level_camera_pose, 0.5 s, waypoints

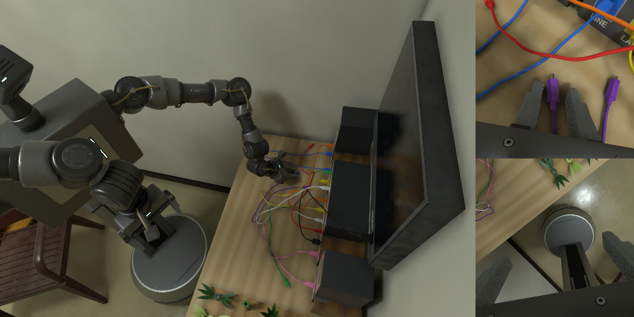R -279 617 259, 0 100 0, -66 0 -75, 110. L 114 1065 671, 74 64 19, 25 0 -97, 28. Base. Camera 1084, -11 80 59, 99 13 0
R430654315500600500434500425110 L528766418574564519525500403028 B500500500

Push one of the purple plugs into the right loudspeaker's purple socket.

L530767418574564519526500403028
